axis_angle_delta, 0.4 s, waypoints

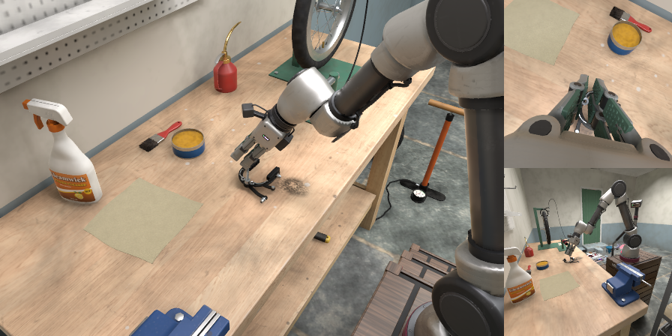R 127 -641 97, 16 -54 -82, -98 -21 -5, 12. Camera 763 -185 755, -62 -42 -67, -57 82 0

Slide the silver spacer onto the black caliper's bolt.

position: 0.0 0.1 -0.7; rotation: 0.48 -0.35 0.81 0.2; gripper: 0.0
